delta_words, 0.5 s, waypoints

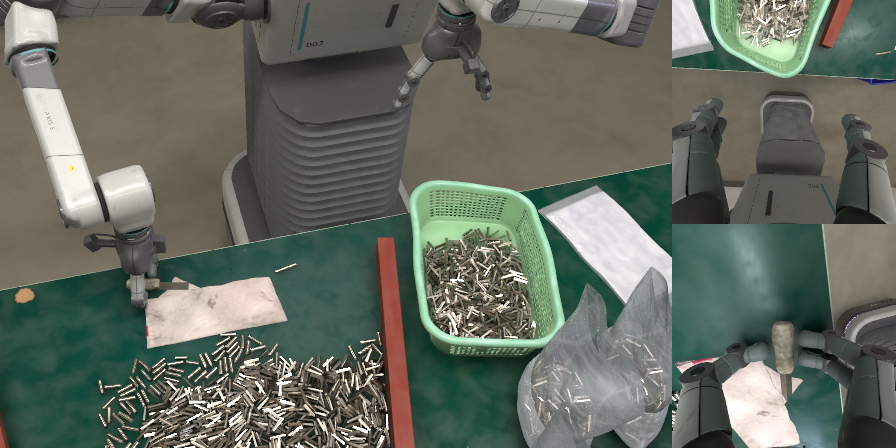R -270 1216 882, -1 100 0, -5 0 100, 27, tips 0 -23 130, 12 21 130, -12 21 130. L 218 943 1090, 0 100 0, -96 0 -28, 126, tips 0 75 145, 12 -74 147, -12 -74 147. Camera 1215, 4 76 65, 100 -5 0

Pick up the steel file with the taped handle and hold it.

R down 2 tipaway 0 close 12t500505500i500492500m500492500 L right 0 tipaway 0
